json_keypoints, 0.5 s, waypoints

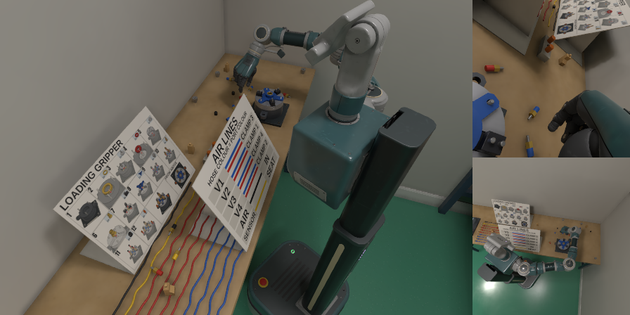R 592 -220 121, 17 2 -98, -19 98 -2, 23, tips 15 20 125, 15 73 125, 6 43 74, -10 40 66, -21 39 60. Base. Camera -187 590 884, 49 -48 -73, -70 -72 0
{"arm": {"points": [570.7, -222.0, 238.7, 595.6, -241.0, 120.9, 587.4, -198.5, 120.3], "thumb": [15.2, 19.8, 124.5], "index": [14.7, 73.3, 125.3], "middle": [6.3, 43.0, 73.8], "ring": [-10.2, 40.4, 65.8], "little": [-21.5, 38.9, 59.8]}, "base": [0.0, 0.0, 0.000]}

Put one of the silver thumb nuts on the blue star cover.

{"arm": {"points": [695.4, -102.8, 181.5, 746.9, -140.1, 77.5, 758.8, -98.3, 77.4], "thumb": [15.3, 19.3, 124.5], "index": [14.4, 73.4, 125.3], "middle": [6.2, 43.0, 73.9], "ring": [-10.2, 40.4, 65.9], "little": [-21.0, 39.0, 59.3]}, "base": [-0.2, 0.1, 0.000]}
